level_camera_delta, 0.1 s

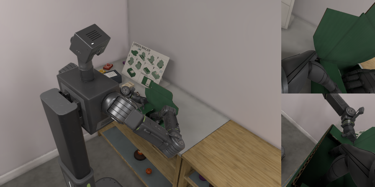R 94 1042 1077, -2 100 4, -60 -5 80, 81, tips 12 -14 101, 17 88 105, 4 90 105, -11 90 102, -23 87 86. L 57 998 1195, 50 33 -80, -76 -28 -59, 81, tips 12 9 103, 18 -89 104, 4 -90 105, -11 -90 102, -24 -88 85. Base. Camera 1053, 0 59 81, 100 0 0

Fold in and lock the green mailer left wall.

R500509499496500498500t499500500i500501500m500497502r500500500l500501500 L499502500501500500500t494506497i500500500m500500500r500500500l500500500 B500500500
